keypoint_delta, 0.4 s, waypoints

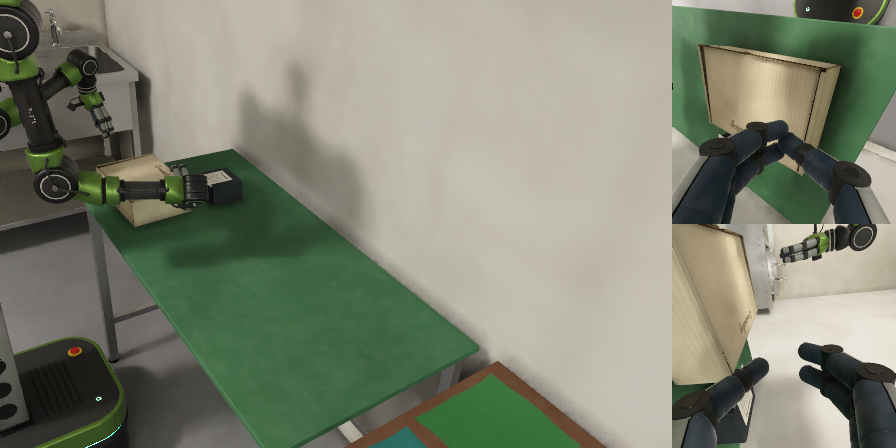R -414 892 1674, -43 0 90, 0 -100 0, 26, tips 0 -22 145, 12 21 146, -12 21 147. L -703 873 1913, 44 85 -30, -56 52 65, 0, tips 0 4 145, 12 -5 146, -12 -6 146. Base. Camera 1071, 4 52 85, 100 -9 0

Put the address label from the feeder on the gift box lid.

R501500499499496499499505499t500501501i500500500m500500500 L501500499497501502502497496t500498499i500502499m500501500 B578452498
